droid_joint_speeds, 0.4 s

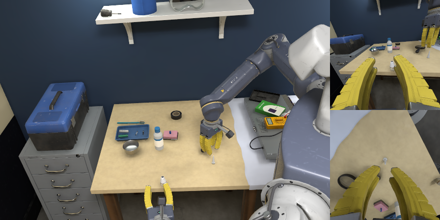R joints 84 62 -118 117 -130 73 -122, 446 -372 77, 1 0 -100, 30 95 0, 27. L joints 55 31 -112 103 -62 -51 -36, 527 -46 109, 60 -80 0, -80 -60 0, 47. Camera 32 597 1054, 45 -68 -58, -86 -50 -8

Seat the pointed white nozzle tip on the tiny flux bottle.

[-0.04, -0.02, 0.00, -0.03, -0.02, -0.04, 0.01, 0.77, 0.00, 0.00, 0.00, 0.00, 0.00, 0.00, 0.00, 0.58]
